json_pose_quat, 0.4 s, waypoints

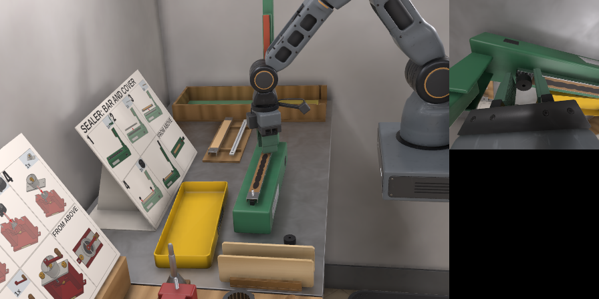R 468 74 948, -1 0 -100, -40 92 0, 35. Base. Camera 271 1387 1559, 21 -88 -42, -98 -20 -8
{"arm": {"position": [0.468, 0.074, 0.948], "rotation": [0.004, 0.205, -0.979, -0.001], "gripper": 0.035}, "base": [0.000, 0.000, 0.000]}

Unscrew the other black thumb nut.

{"arm": {"rotation": [0.004, 0.208, -0.978, -0.001], "gripper": 0.000}}
